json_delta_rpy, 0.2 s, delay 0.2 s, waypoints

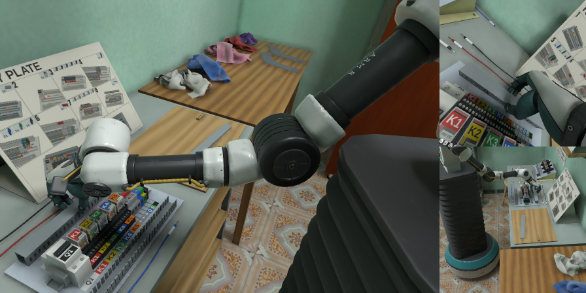R 613 -230 824, 0 -1 -100, 94 -34 0, 24, tips 16 27 124, 25 66 125, 7 65 126, -10 43 56, -22 41 51. Base. Camera 355 210 1322, -9 -81 -57, -99 3 11

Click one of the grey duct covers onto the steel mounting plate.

{"arm": {"position": {"x": -0.6, "y": -1.7, "z": -0.9}, "rotation": {"roll": -0.1, "pitch": 0.4, "yaw": 0.1}, "grip": 0.10, "thumb": {"thumb_x": -1.3, "thumb_y": 20.1, "thumb_z": -6.0}, "index": {"index_x": -1.8, "index_y": -12.2, "index_z": -3.7}, "middle": {"middle_x": -1.3, "middle_y": -11.6, "middle_z": -4.3}, "ring": {"ring_x": -0.3, "ring_y": -0.6, "ring_z": 0.3}, "little": {"little_x": 0.6, "little_y": -0.4, "little_z": 0.3}}, "base": {"forward": 0.0, "left": -0.1, "turn_left": 0.0}}
